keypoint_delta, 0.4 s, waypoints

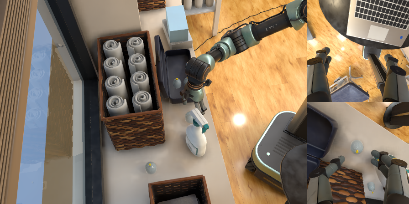R 74 1117 664, -8 99 -10, 61 -3 -79, 63, tips 0 -41 145, 12 40 147, -12 40 147. L 794 859 243, 0 100 0, -79 0 61, 126, tips 0 75 145, 12 -74 147, -12 -74 147. Camera 1207, -6 84 53, 100 8 0

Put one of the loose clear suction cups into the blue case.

R488561489516500529522506522t500500500i500500500m500500500 L500500500500500500500500500
